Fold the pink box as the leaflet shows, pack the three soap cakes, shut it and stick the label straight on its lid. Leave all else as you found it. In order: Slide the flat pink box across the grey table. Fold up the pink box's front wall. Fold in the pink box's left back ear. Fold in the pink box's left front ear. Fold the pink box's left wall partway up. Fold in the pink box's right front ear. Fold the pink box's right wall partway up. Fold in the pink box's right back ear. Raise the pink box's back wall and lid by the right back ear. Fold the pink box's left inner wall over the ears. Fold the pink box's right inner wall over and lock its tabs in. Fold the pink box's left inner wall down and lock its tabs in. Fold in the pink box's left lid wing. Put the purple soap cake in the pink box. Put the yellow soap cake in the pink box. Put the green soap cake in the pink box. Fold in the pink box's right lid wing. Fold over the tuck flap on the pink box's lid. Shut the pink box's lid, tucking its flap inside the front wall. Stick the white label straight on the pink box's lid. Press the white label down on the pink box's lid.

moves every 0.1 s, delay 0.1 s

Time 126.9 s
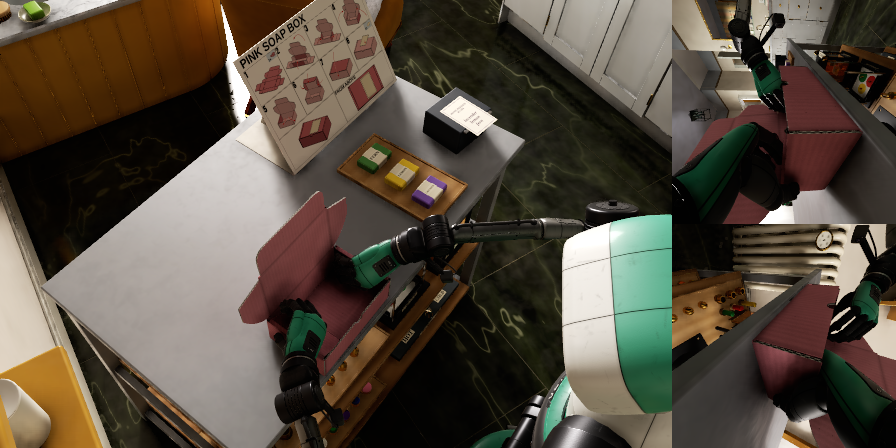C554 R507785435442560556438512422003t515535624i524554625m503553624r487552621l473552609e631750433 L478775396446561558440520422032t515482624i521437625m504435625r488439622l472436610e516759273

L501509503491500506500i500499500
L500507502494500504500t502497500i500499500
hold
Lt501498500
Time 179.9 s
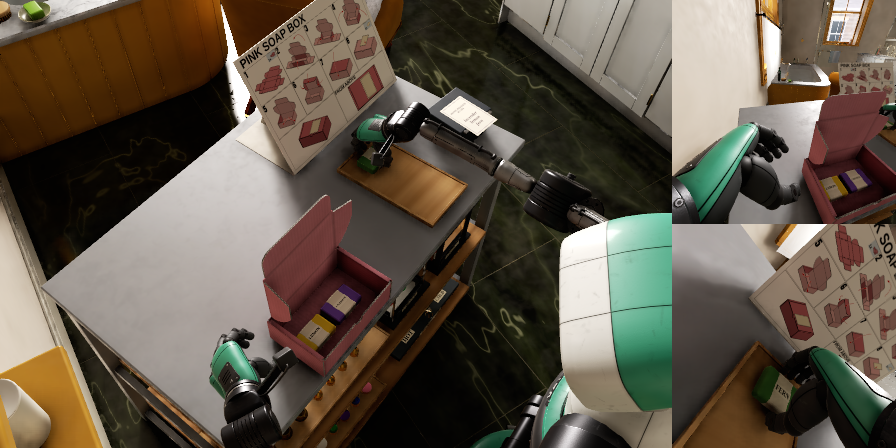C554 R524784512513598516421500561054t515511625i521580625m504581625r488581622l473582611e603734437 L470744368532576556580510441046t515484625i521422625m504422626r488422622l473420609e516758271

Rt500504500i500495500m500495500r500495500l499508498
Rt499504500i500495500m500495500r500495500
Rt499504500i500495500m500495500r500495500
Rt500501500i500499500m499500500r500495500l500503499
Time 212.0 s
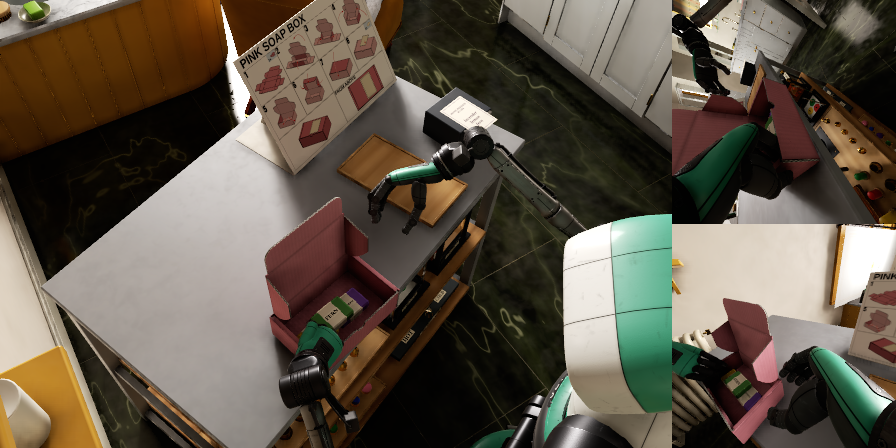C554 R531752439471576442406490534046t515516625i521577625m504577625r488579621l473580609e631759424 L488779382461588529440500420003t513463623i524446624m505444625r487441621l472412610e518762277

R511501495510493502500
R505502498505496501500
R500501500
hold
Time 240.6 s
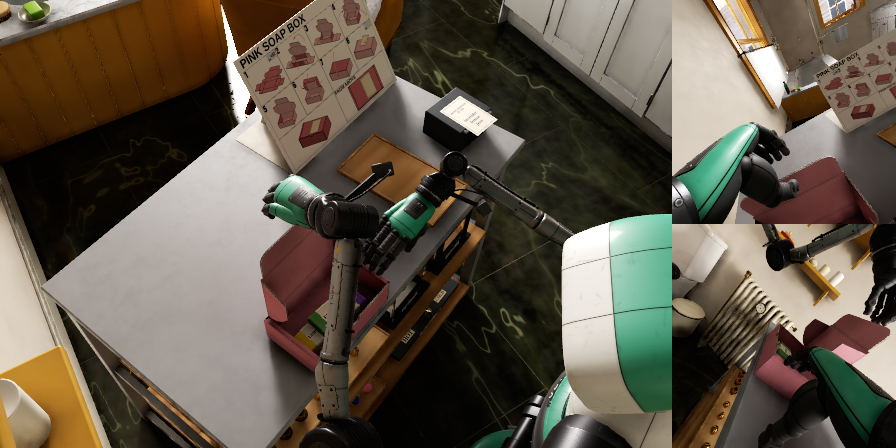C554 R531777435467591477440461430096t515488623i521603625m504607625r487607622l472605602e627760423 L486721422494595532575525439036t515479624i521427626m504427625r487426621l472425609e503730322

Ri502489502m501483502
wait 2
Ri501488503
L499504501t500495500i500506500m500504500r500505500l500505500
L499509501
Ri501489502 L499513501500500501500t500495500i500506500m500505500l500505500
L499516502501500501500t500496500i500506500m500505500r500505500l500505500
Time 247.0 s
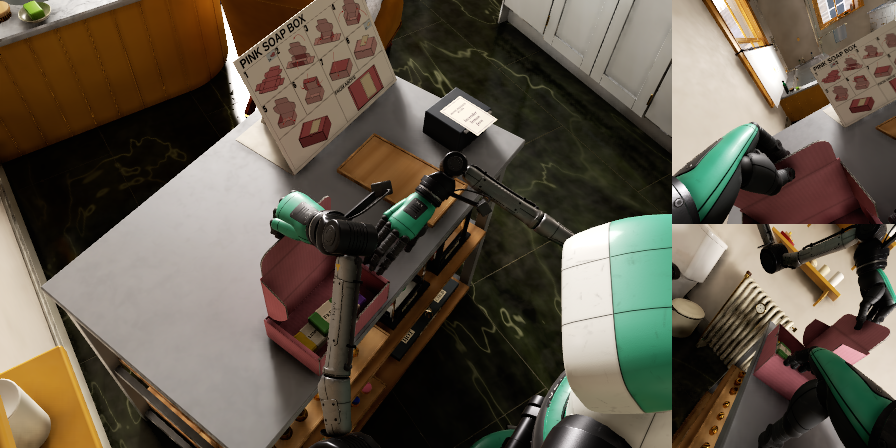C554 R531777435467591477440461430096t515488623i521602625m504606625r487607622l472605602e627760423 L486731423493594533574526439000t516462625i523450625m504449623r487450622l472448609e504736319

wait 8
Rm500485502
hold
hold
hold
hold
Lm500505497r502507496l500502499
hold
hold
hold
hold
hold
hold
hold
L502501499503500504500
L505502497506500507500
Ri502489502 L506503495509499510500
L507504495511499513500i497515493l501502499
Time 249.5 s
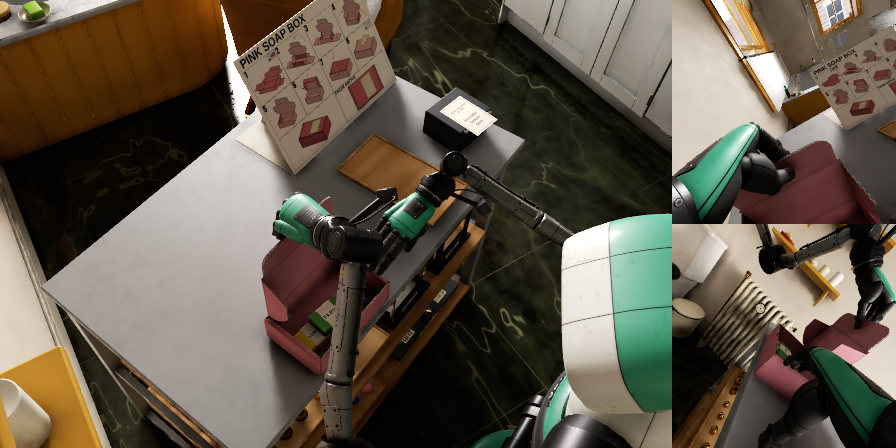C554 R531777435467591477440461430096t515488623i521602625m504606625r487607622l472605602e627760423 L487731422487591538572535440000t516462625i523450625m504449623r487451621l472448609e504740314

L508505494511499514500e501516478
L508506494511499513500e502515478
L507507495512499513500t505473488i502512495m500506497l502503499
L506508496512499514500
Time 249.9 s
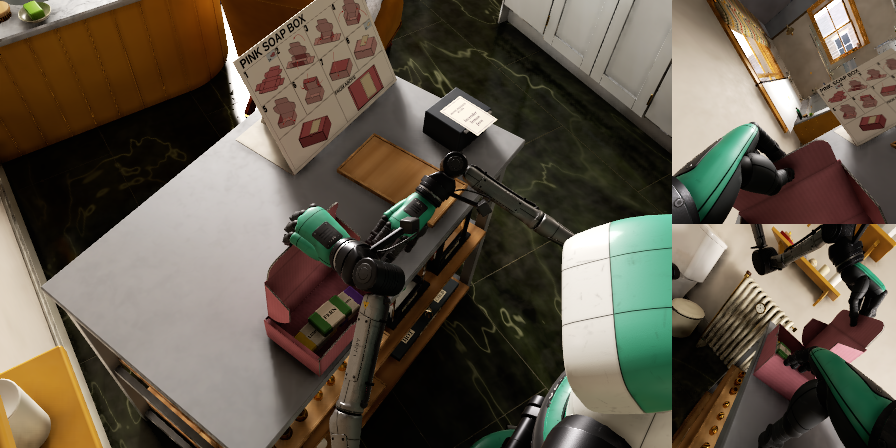C554 R531777435467591477440461430096t515488623i521602625m504606625r487607622l472605602e627760423 L490731419471581551564556447000t515462624i517449625m504449623r487450621l471448609e504745307

L505509497511499514500
L505510498511500513500i500514494
L504511498512500513500
L503512499512499514500e512515486
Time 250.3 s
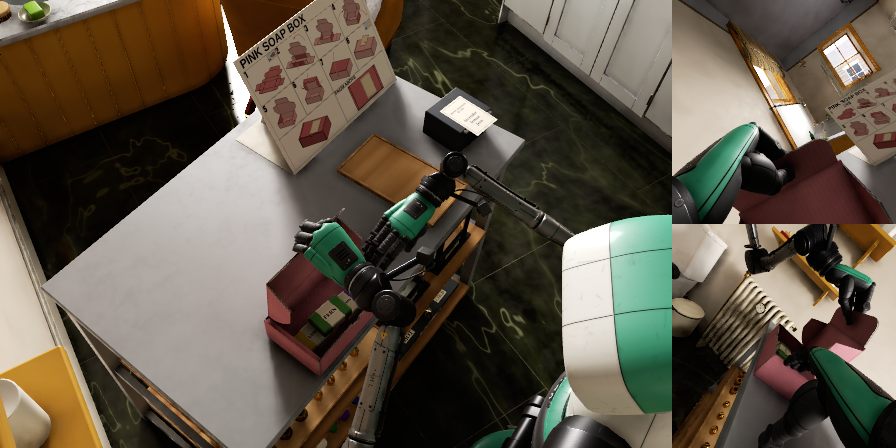C554 R531777435467591477440461430096t515488623i521602625m504606625r487607622l472605602e627760423 L492732417455562564549577460000t516462624i522449626m504449623r487450621l472448609e508753297

Ri503489503 L502513501512499514500t503473488i496515492r502506497l500503499e512514490
R500514500m500486502 L500513503512499514500e513514493
L500515504512499513500i495516492m501506496e513513495
L500516505512500513500i492517492r500505497
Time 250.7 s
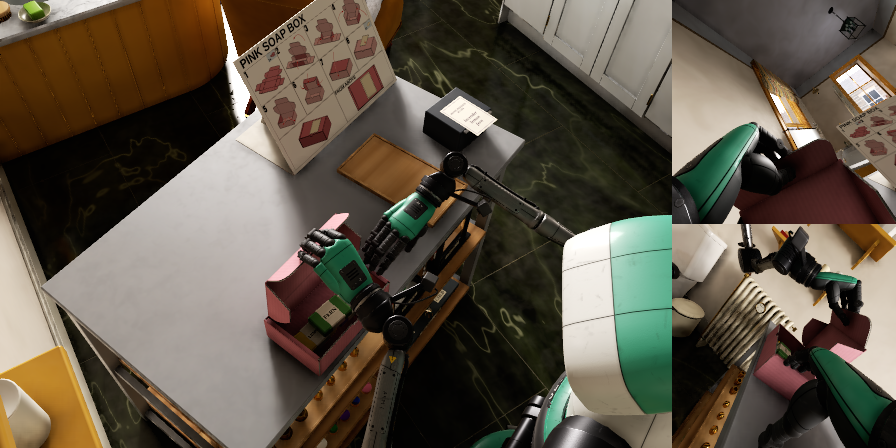C554 R531777435467592477440461430096t515488623i521602625m504606625r487607622l472605602e627760423 L493734416443539573531592475000t517462625i527450625m504450623r488450621l473448609e513758293

L499518505511500513500
L498520505511500513500t504474489i499515494l502504499
L498520505510500511500
L498518505507501508500i497515493r502507496
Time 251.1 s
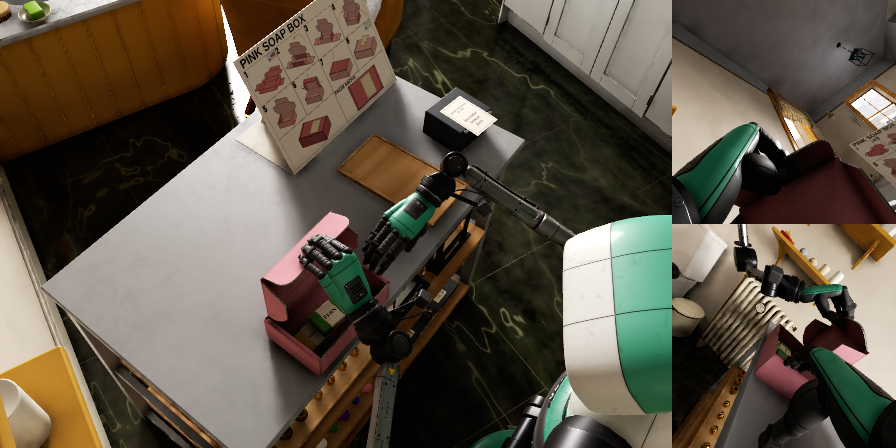C554 R531777435467592477440461430096t515488623i521602625m504606625r487607622l472605602e627760423 L493738417438517577513598489000t516461624i522449626m504449623r487449621l472448609e515760293

L499513505504501504500t503473488i494517491l500502499
hold
Lt503471487r501504498l499500500
Lt505472487i499512494
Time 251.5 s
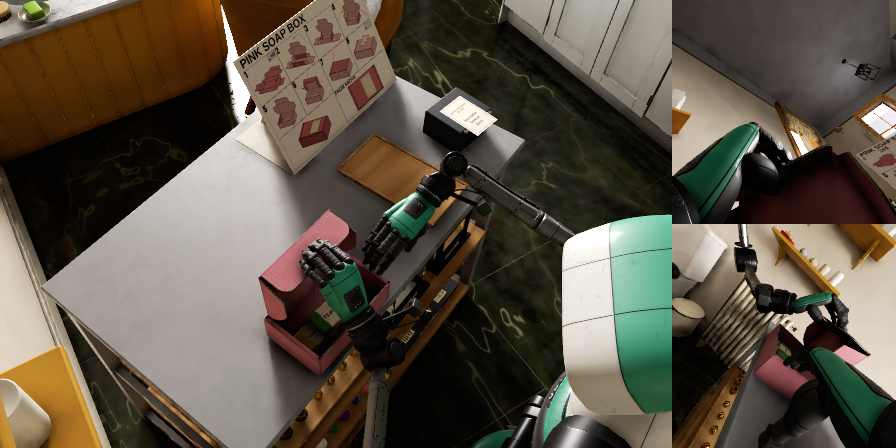C554 R531777435467592477440461430096t515488623i521602625m504606625r487607622l472605602e627760423 L492741417438506578505600496000t515463625i521451625m504450623r488450621l473451609e515760294

Li500510495
Li500512495l501501500
Ri502490502 Lt506473488i497514494
hold
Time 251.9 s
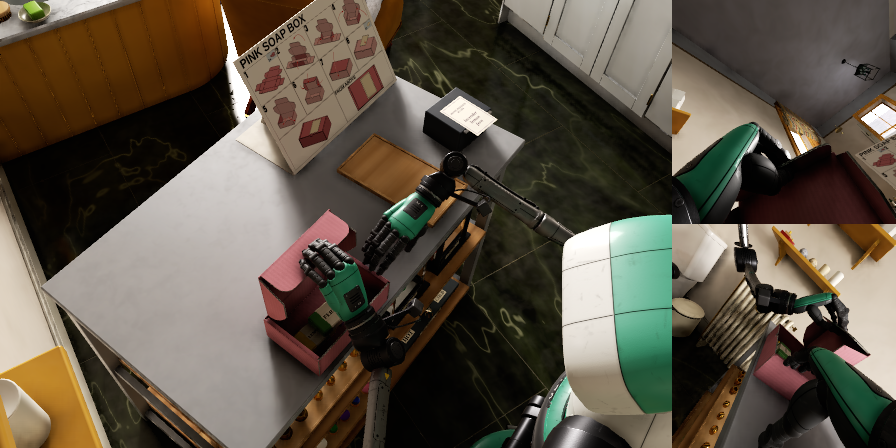C554 R531777435467592477440461430096t515488623i521602625m504606625r487607622l472605602e627760423 L492741417438506578505600496000t515462624i522449625m504449623r488449621l472450609e515760294

hold
L498505501t504485495i503509497m500504499r500503499
L499506499t501498500i503502500m500501500r500501500l501500500
Rm500486502 L499507498t500501500i502499500m500499500r500499500l500499500
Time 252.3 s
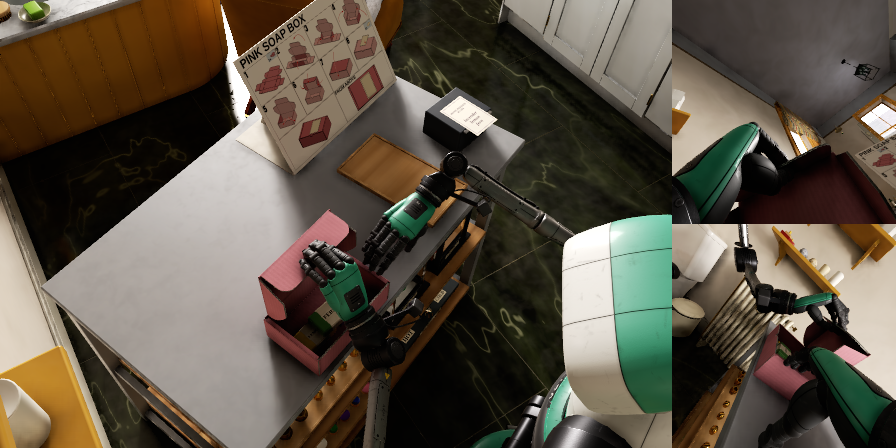C554 R531777435467592477440461430096t515488623i521602625m504606625r487607622l472605602e627760423 L493741417438506578505600496000t515462624i519449625m504449623r488449621l472450609e515760294

L498508497t500501500i501498500m500498500r500498500l500498500
L498508498499499498500t500502499i500497499m500498499r500498499l500498500
Rm500486502 L497508499498499498500t500502499i500494500m500498499r500498499l500498500
L497508500498500497500t500507499i500489498m500491500r500492500l498488501
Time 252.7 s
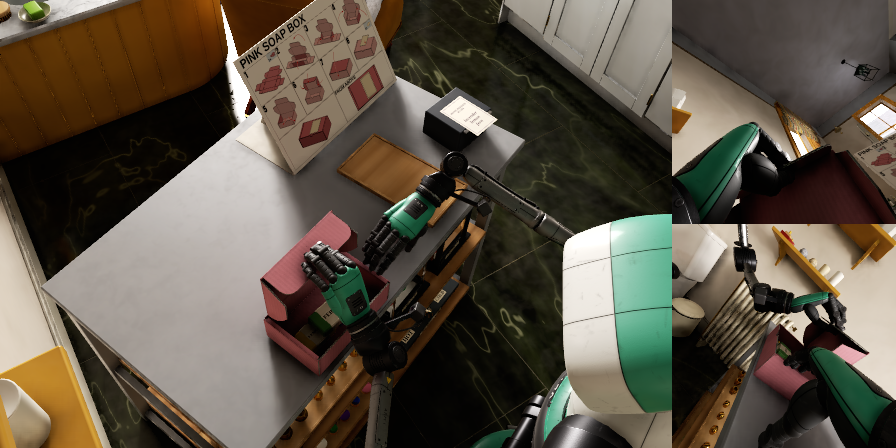C554 R531777435467592477440461430096t515488623i521602625m504607625r487607622l472605602e627760423 L493743416438507578506600495003t515464625i520447626m504446624r488446622l472448609e515760292

L497509500498500497500t500512500i500483497m500488500r500486500l500480499
L497509500497499497500t500516500i501480498m501481500r500480500l502473498
L497509500497499496500i501484499m501481500r501484498l502482498
L498509500497499495500i501494501m501482500r501486498l500492500
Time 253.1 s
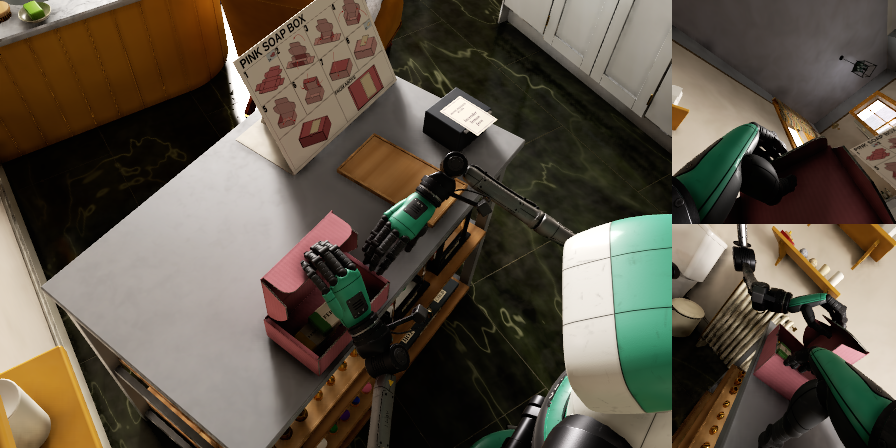C554 R531777435467591477440461430096t515488623i521602625m504606625r487607622l472605602e627760423 L494745415438512578509599492036t515477624i520426624m504427624r488427622l473424609e516761291

L498509500496500496500i500500502m500488500r500491498l499500501
L499508500496500496500i500504502m499498501
L498508501496500495500i500506501m499508501r499503501l500502500
L498508501496499494500i500507500m499510501r499507502l500503500
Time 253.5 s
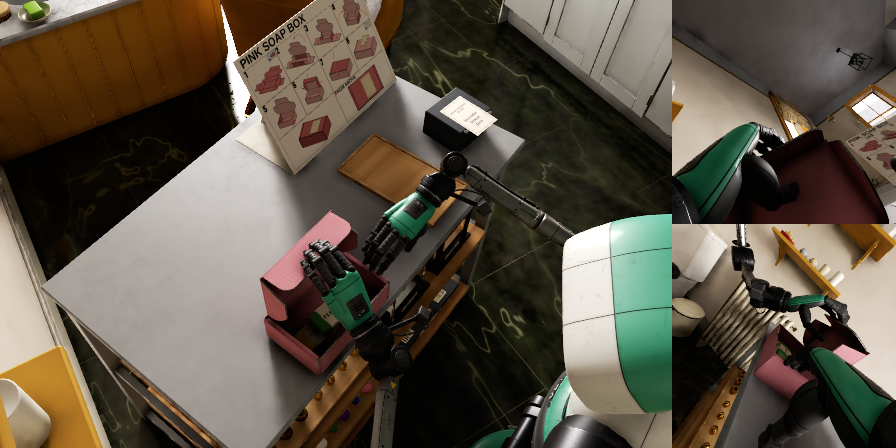C554 R531777435467592477440461430096t515488623i521602625m504606625r487607622l472605602e627760423 L494747414439518577514598488051t514482624i521419626m505413624r488416620l473420609e517761290

L498509501495499494500i500508500m500508501r500507502
L497510501494499493500i500507499m500506500r500505501l500501500
L497510502493500493500i500506499m500506499r500504500
L497509502492500491500m500506499r500504500l500499500
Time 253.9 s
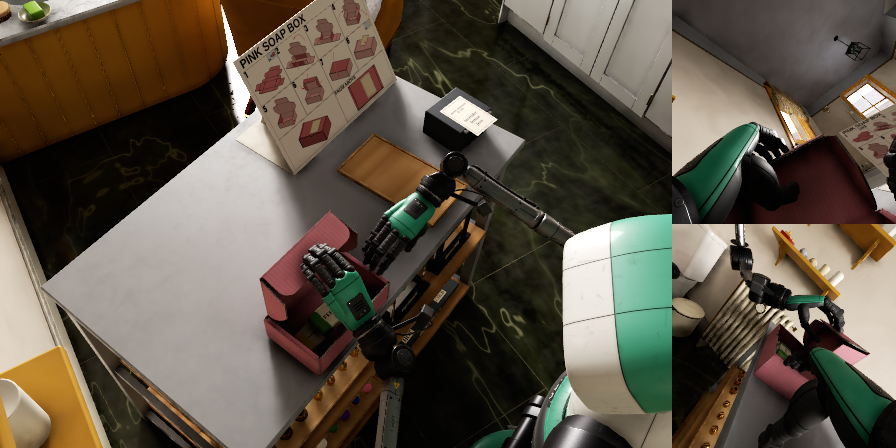C554 R531777435467592477440461430096t515488623i521602625m504606625r487607622l472605602e627760423 L494750414441529575523596482045t515482624i521424626m504421626r488422622l473423609e518762289

L496509502492500490500m500507499
L496508503493500491500i499500500m500508499r500504500
L496507503494500493500i500497500m500509498
L497506502496500495500r500503499
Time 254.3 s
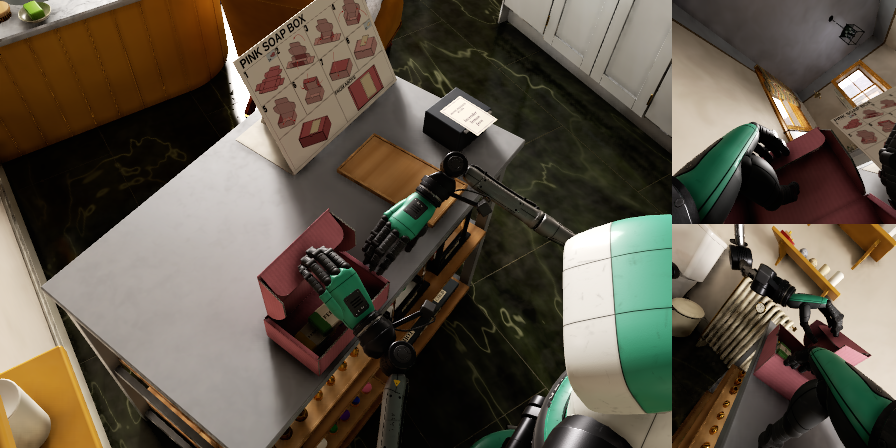C554 R531777435467592477440461430096t515488623i521602625m504606625r487607622l472605602e627760423 L494752414445542572533590473042t515482624i521428625m504422626r488424622l473422609e518762289

Lm500507499
Li500499500
Lm500504500r500499500
Lr500498501
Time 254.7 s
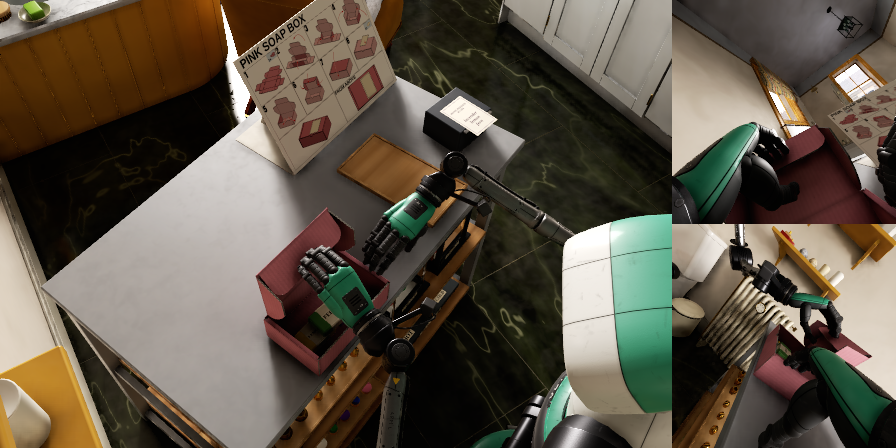C554 R531777435467592477440461430096t515488623i521602625m504606625r487607622l472605602e627760423 L494752414446545572536589471042t515482624i521425625m504426625r488426621l473422609e518762288

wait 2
Ri503489502 Lm500503499
hold
Lm500502499
Lm500502500
Ri502488503 L500500500498499498500t500505500i500494500m500496500r500495500l500495500
L504492496495499495500t500511500i500489500m500488500r500489500l500489500
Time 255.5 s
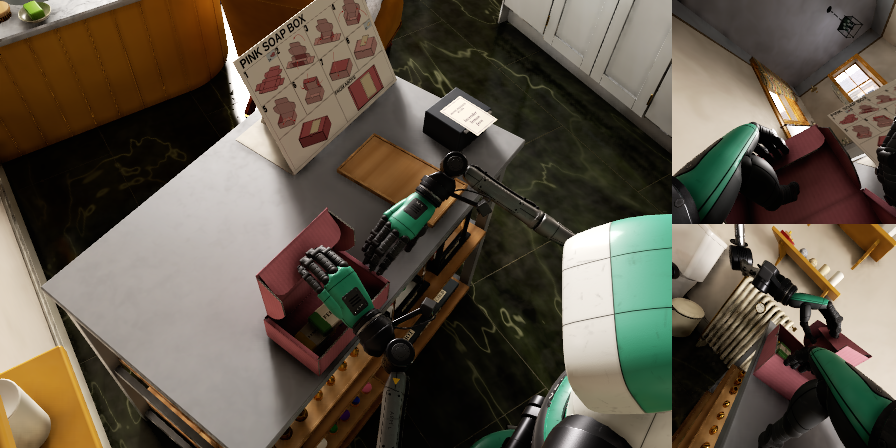C554 R531777435467592477440461430096t515488623i521602625m504606625r487607622l472605602e627760423 L494752414446545571536589471042t515482624i521425625m504425625r488424622l473422609e518762288

Ri502489503m499487502 L507481493492499490500t500516500i500484500m500481500r500485500l500488499e490493501
L508470491487499485500m499482500r500488500e484487510
L507467493483498481500m500489500l500495498e483484522
L504470499480498480500m500499500e484480536
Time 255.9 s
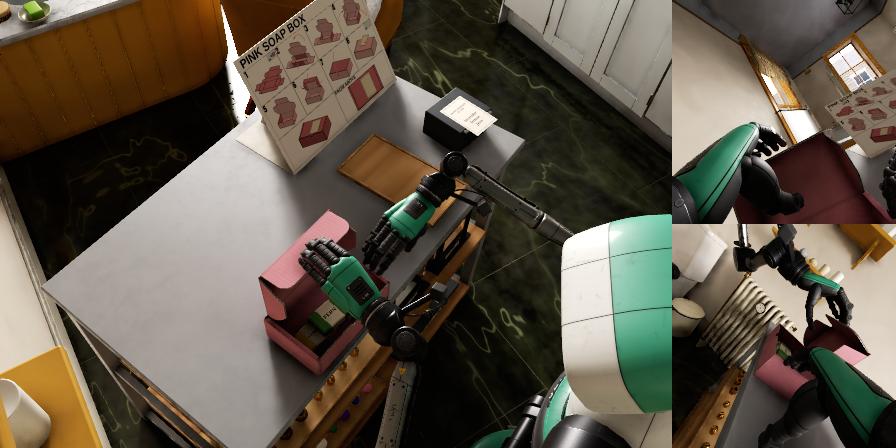C554 R531777435467592477440461430096t515488623i521602625m504606625r487607622l472605602e627760423 L498743410454563563551576460075t514497624i521409625m504406625r487409622l473411609e514760290

L497477506478499479500m500503500
L490484511478499479500
L485490514478498480500
L482494516478498480500e491463543
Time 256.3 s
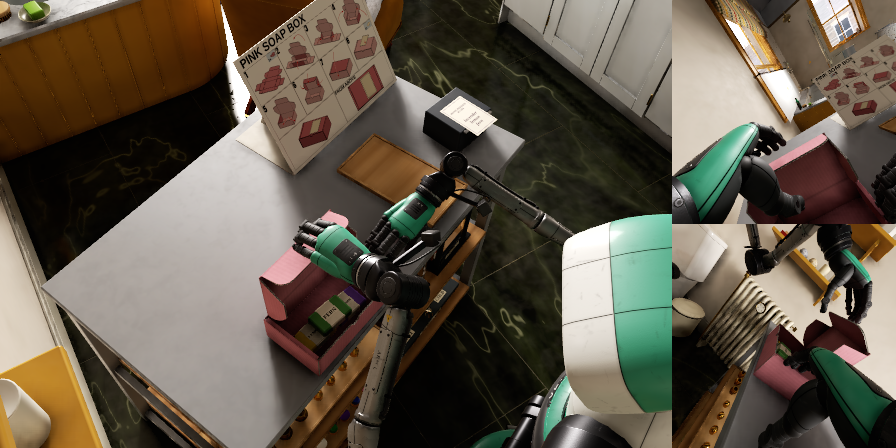C554 R531777435467592477440461430096t515488623i521602625m504607625r487607622l472605602e627760423 L496734412480592534572537441076t514499624i521408625m504407625r487408622l473408608e508747312

L482499518478499480500e486452535
Rm499486502 L481503519479499480500e486446530
L482505518481499482500e491450525
L485504514486499487500e497461519
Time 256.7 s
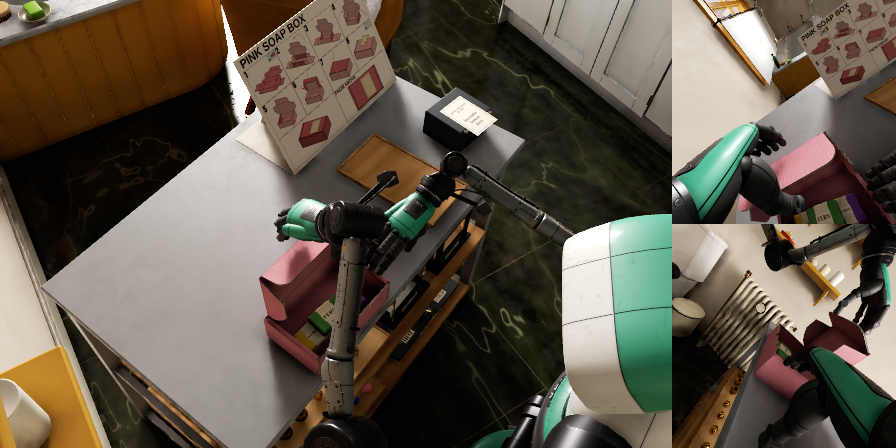C554 R531777435467592477440461430096t515488623i521602625m504607625r487607622l472605602e627760423 L491735419508600504577496437076t514499624i521408625m504407625r487408622l473408608e503726326

L490503509492500492500e500476511
Le500490504
hold
hold
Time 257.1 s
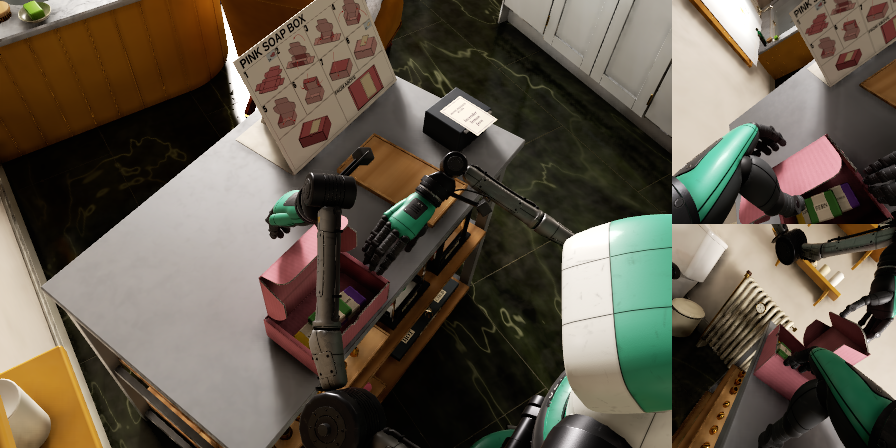C554 R531777435467592477440461430096t515488623i521602625m504607625r487607622l472605602e627760423 L489735420516599497576486437076t514499624i521408625m504407625r487408622l473408608e503720329

hold
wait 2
L498503501t501499501
hold
hold
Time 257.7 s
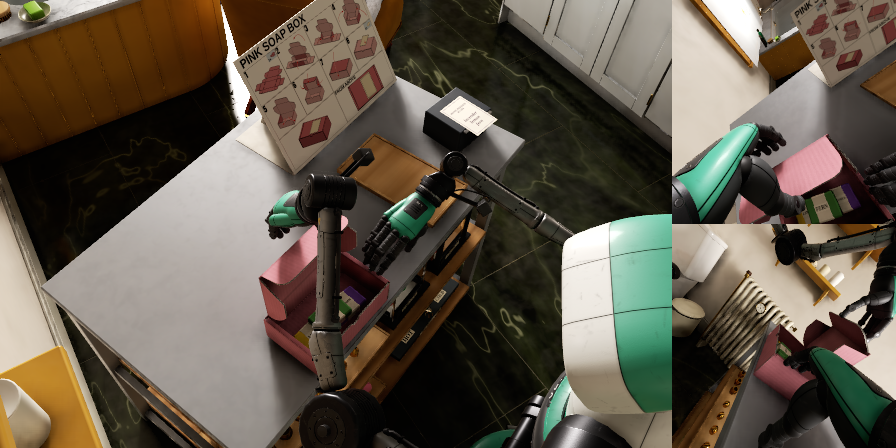C554 R531777435467592477440461430096t515488623i521602625m504607625r487607622l472605602e627760423 L489735420515599497576486437077t515500624i521408625m504407625r487408622l473408608e503720329

Ri503490502
Lt500498500
hold
Lt500498500
Ri503489502 Lt500498500
hold
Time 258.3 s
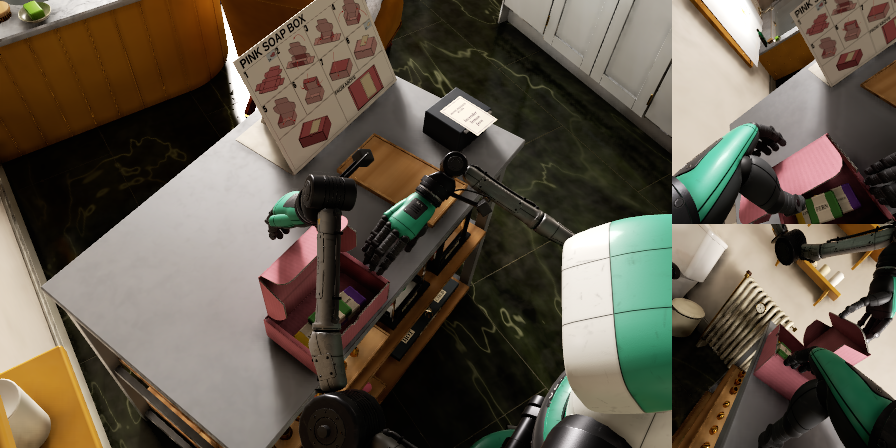C554 R531777435467592477440461430096t515488623i521602625m504606625r487607622l472605602e627760423 L489735420515599497576486437076t515498624i521408625m504407625r487408622l473408608e503720329

hold
Ri503488503
hold
hold
Ri503489502
hold
hold
Ri503489503 Lt499499500
Ri503488503
hold
Ri503489502
hold
hold
Ri503489503
Ri503488503
Ri503489503
hold
hold
Lt500499500
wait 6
Rm500486502
hold
hold
Lt501499501
hold
hold
hold
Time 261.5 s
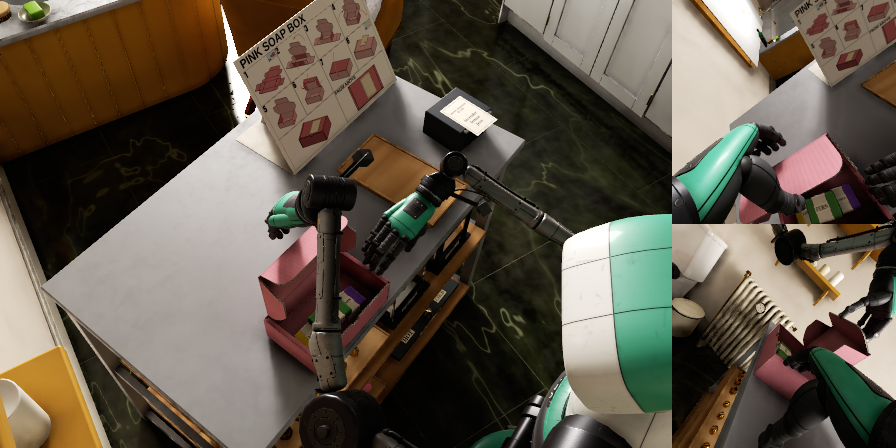C554 R531777435467592477440461430096t515488623i521602625m504606625r487607622l472605602e627760423 L489735420515599497576486437076t515499625i521408625m504407625r487408622l473408608e503720329

hold
hold
Rm499485502
Lt500499499
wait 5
Lt499499500
Ri502490502
L499502502
L499508501
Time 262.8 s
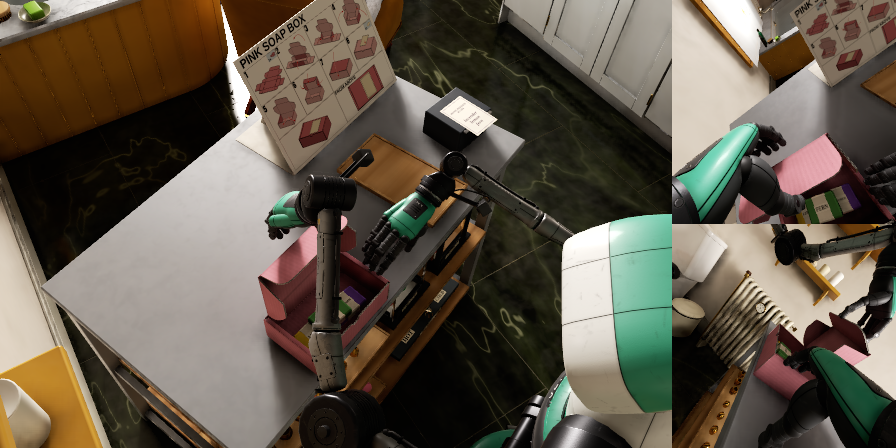C554 R531777435467592477440461430096t515488623i521602625m504606625r487607622l472605602e627760423 L489735420515599497576486437076t515498624i521408625m504407625r487408622l473408608e503720329

Ri502489502 L501515500
L504519497t500499501
L508518494
L514512489e493506486
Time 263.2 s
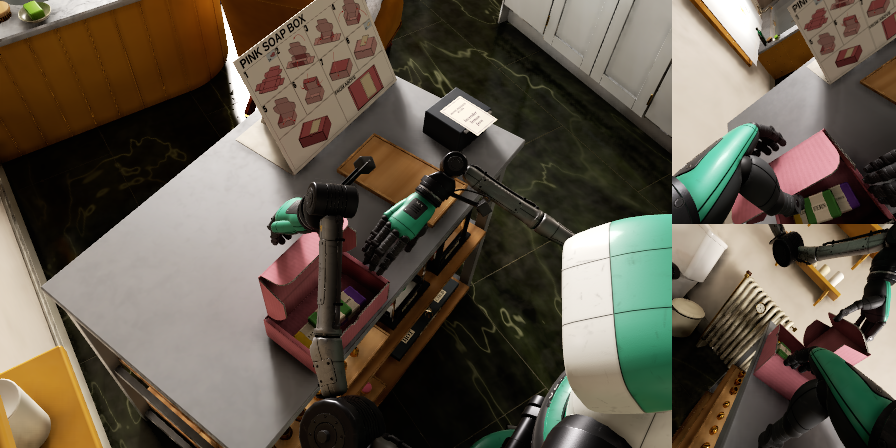C554 R531777435467591477440461430096t515488623i521602625m504606625r487607622l472605602e627760423 L490741419515599497577486437075t515498624i521408625m504407625r487407622l473408608e503725326

Ri502489503 L519507484t500501500e490502483
L522505482e493505484
L522508482
L521511484
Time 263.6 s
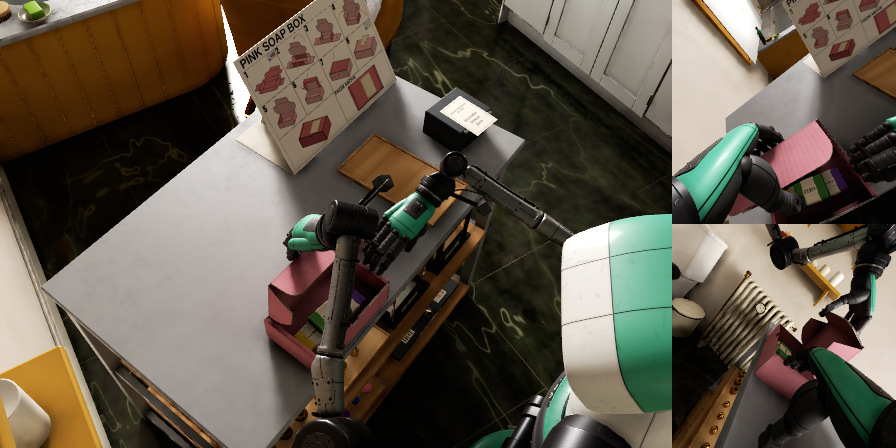C554 R531777435467591477440461430096t515488623i521602625m504606625r487607622l472605602e627760423 L498744413515599497577487437076t514498625i521407625m504407625r487407622l473408608e500726321

L520514485m500502501
L515515488500500501500i500502501r500501499
L510515492501500502500
L505511496
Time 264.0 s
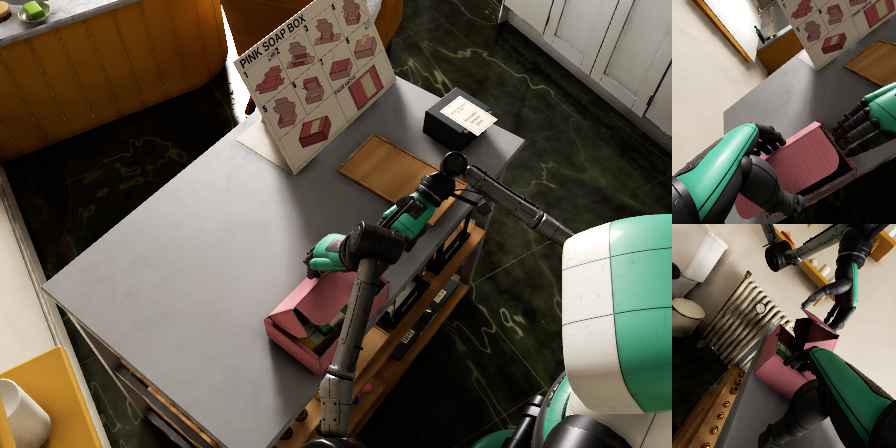C554 R531777435467591477440461430096t515488623i521602625m504606625r487607622l472605602e627760423 L506749406513599499577489437076t514499625i521408626m504407625r487408622l473408608e500733314

Li500501500m501502500
Rm499485503
hold
hold
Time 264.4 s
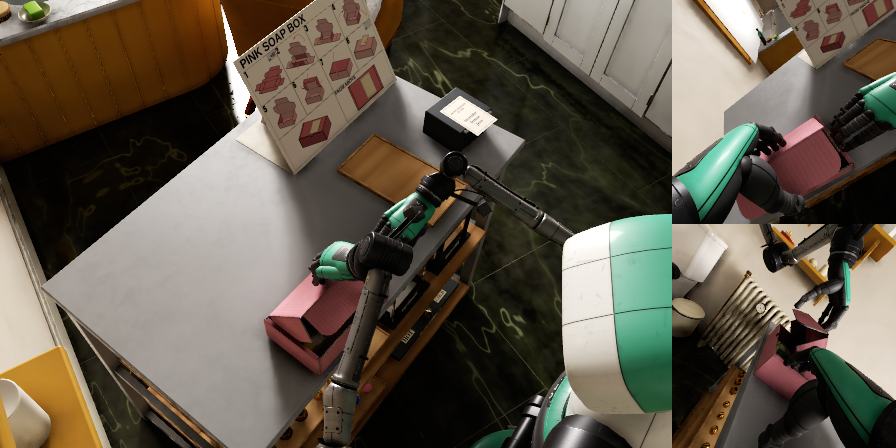C554 R531777435467591477440461430096t515488623i521602625m504606625r487607622l472605602e627760423 L507750405512599499577490437075t514499625i521409626m504408625r487408621l473408608e500733314

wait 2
Ri503490502
Li500500499
Lm500501500
Rm499486502
Li500499500
Lm500500501
hold
Rm500486502
hold
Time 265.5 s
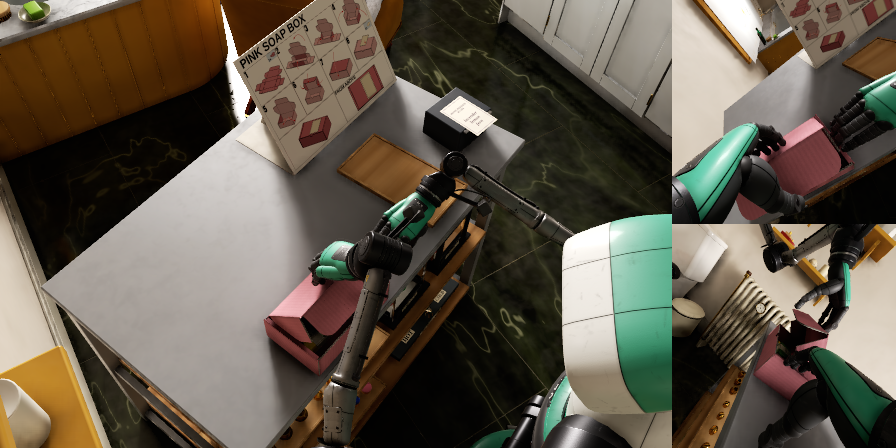C554 R531777435467591477440461430096t515488623i521602625m504606625r487607622l472605602e627760423 L507750405512599499577490437076t514499625i521408625m504408626r487408621l473407608e500733314

hold
hold
Ri502489502 Lm499501500
hold
hold
Rm499486501
Ri502489503 Lm500501500
Lm500501499
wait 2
Ri502489502 L499501501
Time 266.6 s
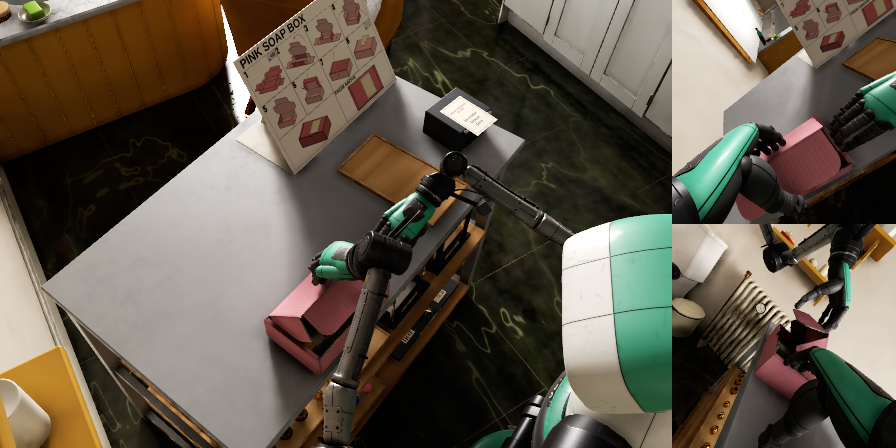C554 R531777435467592477440461430096t515488623i521602625m504607625r487607622l472605602e627760423 L507750405512599499577490437076t514499625i521408625m504407625r487408621l473407608e500733314

hold
hold
Lm501502501
hold
hold
Rm500485502
hold
hold
hold
hold
Lm500503500
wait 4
Lm499503500
hold
hold
hold
Lm500503500
hold
Ri501489502
hold
hold
Ri501488503 Lm501503500
Ri501487503
Ri501488503
Ri501489502
hold
hold
Ri501488503m500485503
hold
